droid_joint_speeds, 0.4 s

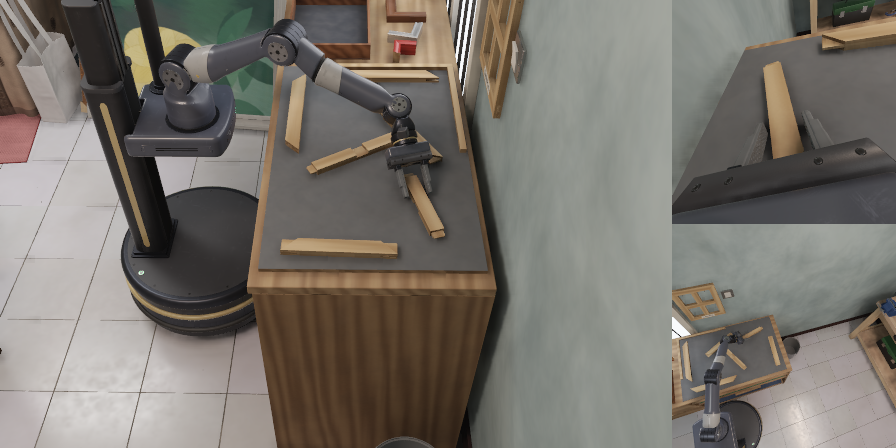R joints 19 70 39 120 -51 86, 717 -390 31, 23 -80 -56, -96 -28 0, 52. Torso joints 431. Base. Camera 550 -1663 1253, -2 69 -73, 100 2 -1

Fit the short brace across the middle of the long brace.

[0.00, 0.01, -0.01, 0.00, 0.00, 0.00, 0.80, 0.000, 0.000, 0.000, 0.000]
